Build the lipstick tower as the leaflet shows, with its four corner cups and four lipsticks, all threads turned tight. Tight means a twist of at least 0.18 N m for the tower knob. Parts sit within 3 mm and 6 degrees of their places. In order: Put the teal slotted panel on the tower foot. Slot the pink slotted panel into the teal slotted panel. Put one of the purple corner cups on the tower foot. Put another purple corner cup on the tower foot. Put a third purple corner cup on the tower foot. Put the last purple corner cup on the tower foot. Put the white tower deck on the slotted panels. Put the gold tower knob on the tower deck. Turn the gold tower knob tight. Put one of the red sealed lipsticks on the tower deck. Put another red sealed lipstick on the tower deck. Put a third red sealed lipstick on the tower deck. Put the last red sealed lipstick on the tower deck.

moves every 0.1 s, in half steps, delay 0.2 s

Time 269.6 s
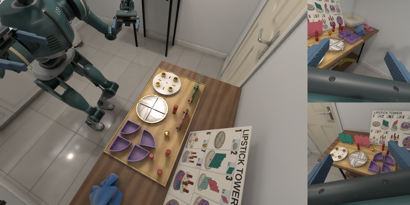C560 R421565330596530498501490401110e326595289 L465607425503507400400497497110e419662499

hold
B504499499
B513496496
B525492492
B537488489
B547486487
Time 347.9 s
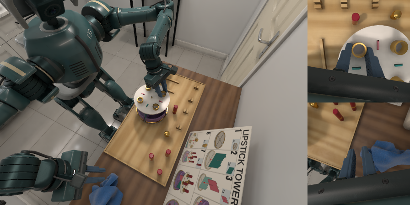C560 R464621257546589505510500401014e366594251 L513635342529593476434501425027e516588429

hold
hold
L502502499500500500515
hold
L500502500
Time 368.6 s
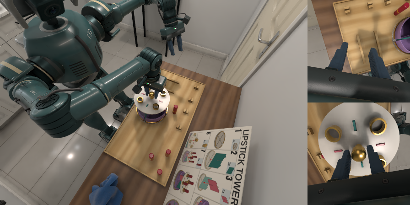C560 R500633339499600499407500537037e449570284 L532620395529588463420501440042e492593485

R500502500500432500500
R499500498500402500500
R499500498500392500500
R500502500499390498500
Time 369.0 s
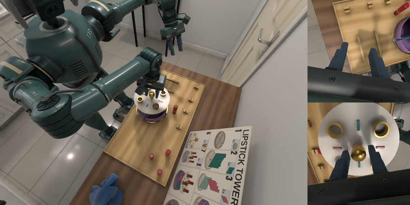C560 R500633339499600499401500514038e449572284 L532620395529588463420501440042e492593485

R500502500499392498500
R500500500500392500500
R500500500500390500500
R500500500500392500500
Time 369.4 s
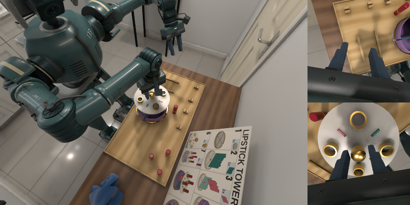C560 R500633339500600499422499438038e450576283 L532620395529588463420501440042e492593485

R500500500500392500500
R500500500499392498500e502510499
R500500500499390498500
R500500500500390500500
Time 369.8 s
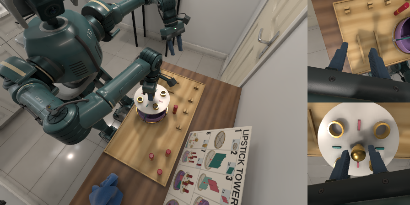C560 R500633339499600499492499400038e451580282 L532620395529588463420501440042e492593485

R500502500500390500500
R500502500500392500500
R500500500500392500500
R500500500500392500500
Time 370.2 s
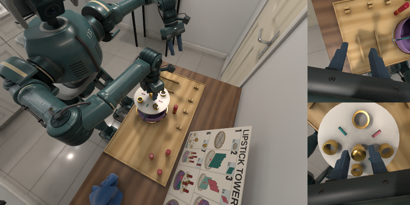C560 R500633339500600499568500427038e451582282 L532620395529588463420501440042e492593484

R499500498500390500500
R500500500500390500500
R500500500500390500500
R500500500500390500500
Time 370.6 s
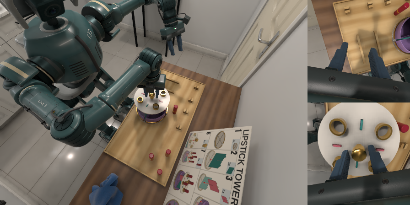C560 R500633339500600499600500500038e451585281 L532620395529588463420501440042e492593484

R500500500500392500500
R500500500500390500500
R500502500500390500500e500500500
R500500500500390500500
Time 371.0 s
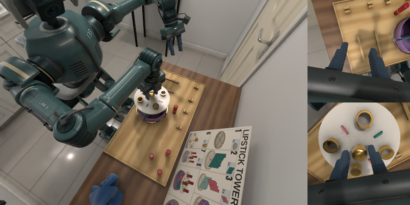C560 R500633339499600499560501580038e452588282 L532620395529588463420501440042e492593484

R500500500499392498500
R500500500500390500500
R500500500500390500500
R500500500500416500500
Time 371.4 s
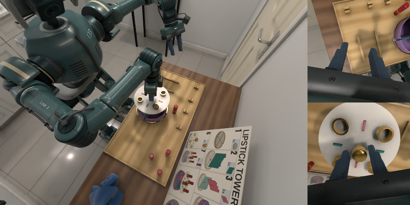C560 R500633339500600499493501600038e452588282 L532620395529588463420501440042e492593484

R500500500500458500500
R500500500
hold
R500500500500502500463
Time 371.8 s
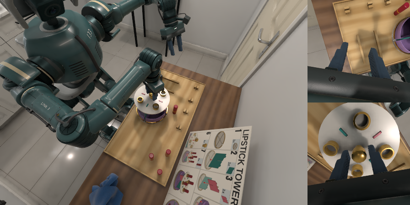C560 R500633339499600499438500578038e452589282 L532620395529588463420501440042e492593484

hold
hold
hold
hold
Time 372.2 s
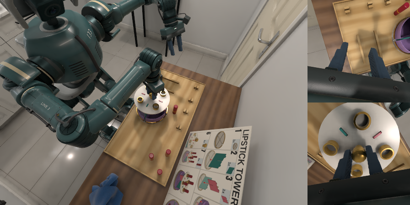C560 R500633339499600499438500579027e452589282 L532620395529588463420501440042e492593484

hold
R500500500500546500500
R500500500500590500500
R500500500500608500500
R502500499500610500500
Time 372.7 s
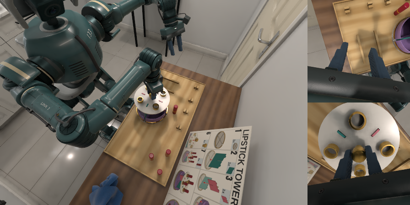C560 R500633339500600499458500591027e452589282 L532620395529588463420501440042e492593484

R502500499500610500500
R502500499500608500500
R502500499498610501500
R502500499498610501500e498486501
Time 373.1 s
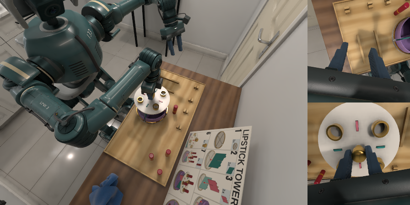C560 R500633339500600500538500593027e452588282 L532620395529588463420501440042e492593484

R499502498500608500500
R499502498500608500500
R500500500498610501500
R500500500498610501500
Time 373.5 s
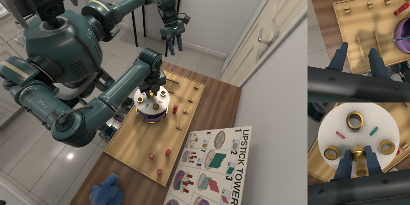C560 R500633339500600500593500536027e452586281 L532620395529588463420501440042e492593485

R500500500498610501500
R500500500500608500500
R500500500500610500500e496482501
R500500500501610502500
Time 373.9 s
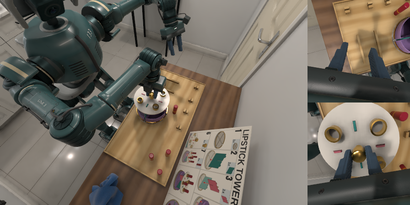C560 R500633339500600499590500456027e451584282 L532620395529588463420501440042e492593485

R500500500500610500500
R498500501500608500500
R498500501500610500500
R498500501500608500500
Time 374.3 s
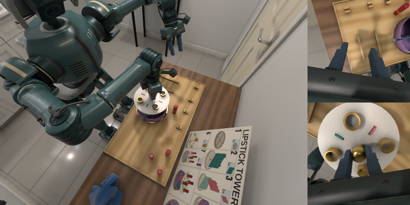C560 R500633339499600499528499404027e451581282 L532620395529588463420501440042e492593484

R498500501500608500500
R498500501502610499500
R500500500502610499500e494478502
R501500502501608502500
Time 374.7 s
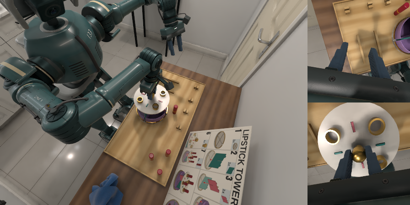C560 R500633339500600499449499414027e450578283 L532620395529588463420501440042e492593484

R501500502501610502500
R501498502502610499500
R498498501502610499500
R501498502500600500500
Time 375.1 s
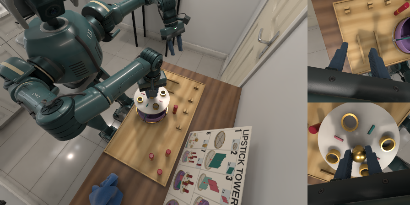C560 R500633339499600499402499479027e450574284 L532620395529588463420501440042e492593484

R501498502500564500500
R500498500
R500498500502504499500
hold
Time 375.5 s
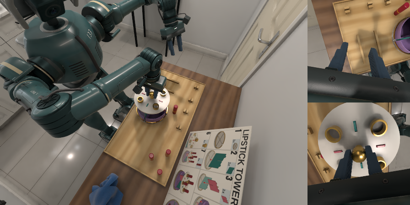C560 R500633339499600499407500537027e449571285 L532620395529588463420501440042e492593484

hold
R500498500500500500511
hold
hold
hold
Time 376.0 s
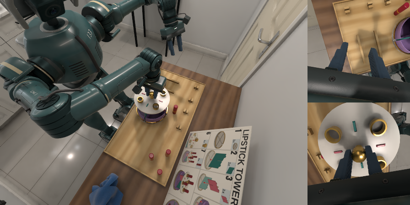C560 R500633339499600499407500537027e449571284 L532620395529588463420501440042e492593484

R500500500500492500500
R500500500500454500500
R500502500499414498500
R500502500499396498500
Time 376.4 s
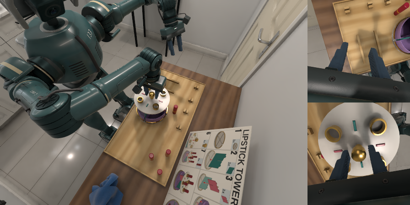C560 R500633339499600499406500535038e449571284 L532620395529588463420501440042e492593484

R499500498500392500500
R502500499500390500500
R500502500500390500500
R500500500500390500500
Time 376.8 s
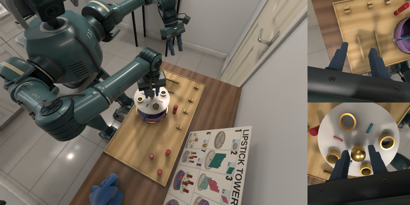C560 R500633339500600499406500465038e449575283 L532620395529588463420501440042e492593484

R499500498499390498500
R500500500499392498500
R498502501500392500500
R500500500500392500500
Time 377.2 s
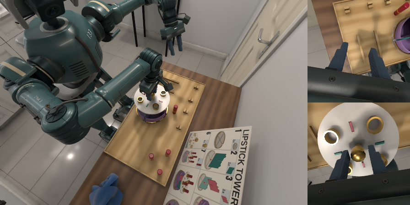C560 R500633339500600499463499407038e450579282 L532620395529588463420501440042e492593484

R500500500500392500500
R500500500500390500500e503508500
R500502500499390498500
R500500500499392498500
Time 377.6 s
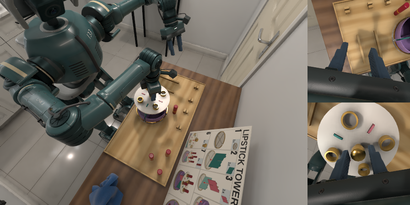C560 R500633339499600500542500409038e451582282 L532620395529588463420501440042e492593484

R500500500500390500500
R500500500500390500500
R500500500500392500500
R500500500500392500500
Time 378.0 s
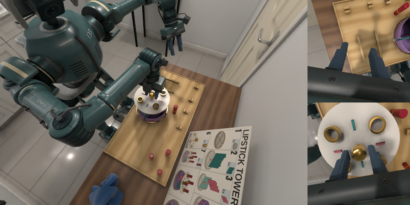C560 R500633339500600499595500470038e451584282 L532620395529588463420501440042e492593484

R500502500500392500500
R500502500500390500500
R500500500500390500500
R500500500500392500500
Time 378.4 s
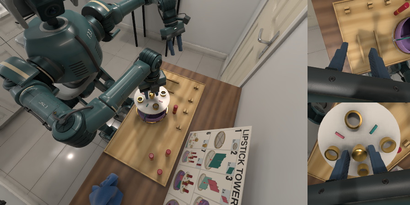C560 R500633339500600499587500549038e452587281 L532620395529588463420501440042e492593484

R500500500500392500500
R500500500499390498500
R500500500499390498500
R500500500500392500500
